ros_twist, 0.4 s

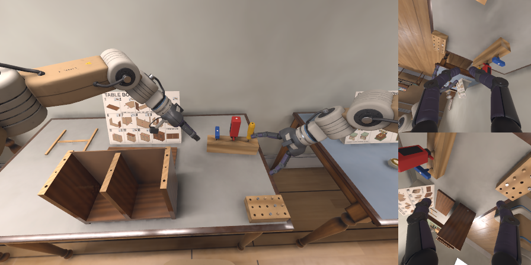R 463 -240 236, 23 48 -85, -83 -36 -43, 126, tips 0 -75 146, 0 73 147. L 493 14 305, 4 -59 -81, 89 39 -24, 16, tips 0 16 146, 0 -16 146. Base. Head 0 44. Camera 100 -2 700, 72 0 -70, 0 -100 0

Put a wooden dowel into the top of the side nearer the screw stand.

right_twist: {linear: {x: -0.070, y: -0.064, z: -0.088}, angular: {x: 0.43, y: 1.38, z: -1.66}}
right_gripper: {position: 0.126}
right_thumb: {thumb_x: 0.000, thumb_y: 0.000, thumb_z: 0.000}
right_index: {index_x: 0.000, index_y: 0.000, index_z: 0.000}
left_twist: {linear: {x: 0.000, y: 0.000, z: 0.000}, angular: {x: 0.00, y: 0.00, z: 0.00}}
left_gripper: {position: 0.016}
left_thumb: {thumb_x: 0.000, thumb_y: 0.000, thumb_z: 0.000}
left_index: {index_x: 0.000, index_y: 0.000, index_z: 0.000}
cmd_vel: {linear: {x: 0.000, y: 0.000}, angular: {z: 0.000}}
head: {pan: 0.00, tilt: 0.00}
